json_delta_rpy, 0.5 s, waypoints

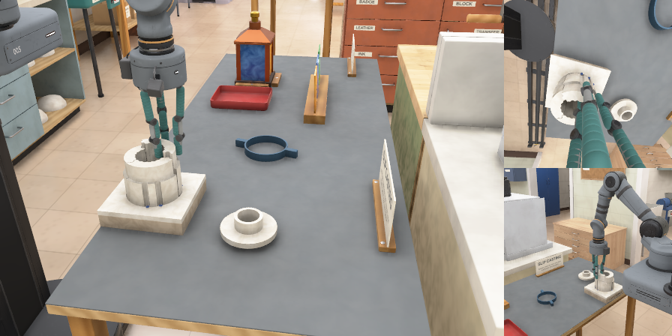R 472 -69 124, 0 1 -100, 55 84 0, 29. Base. Camera 789 -908 571, -15 86 -49, 99 16 -1

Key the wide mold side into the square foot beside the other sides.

{"arm": {"position": {"x": -1.6, "y": -1.2, "z": -9.4}, "rotation": {"roll": -0.1, "pitch": 0.0, "yaw": 0.0}, "grip": 0.14}, "base": {"forward": 0.0, "left": -0.1, "turn_left": 0.0}}
